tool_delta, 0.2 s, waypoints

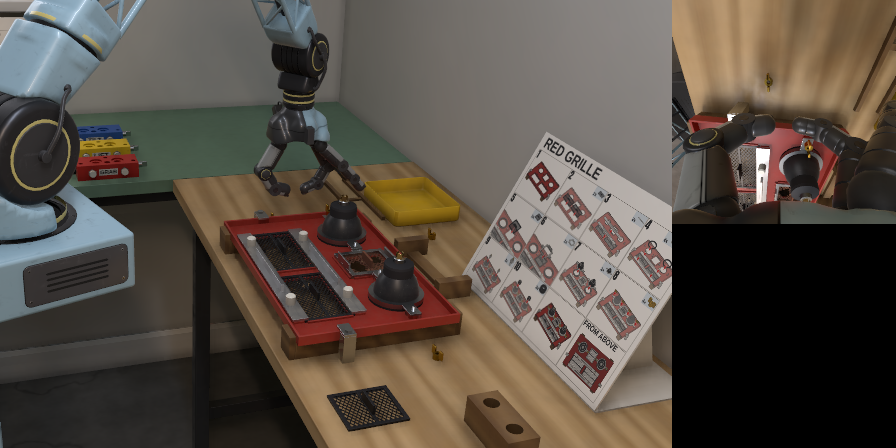R -36 685 1674, 1 100 0, 91 -1 42, 20, tips 0 -23 158, 30 124 157, 0 20 160, -30 125 157. Camera 728, 3 41 91, 100 -6 0

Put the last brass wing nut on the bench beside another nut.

R463528487501500493500t500499500i500500501m500500500r500500500
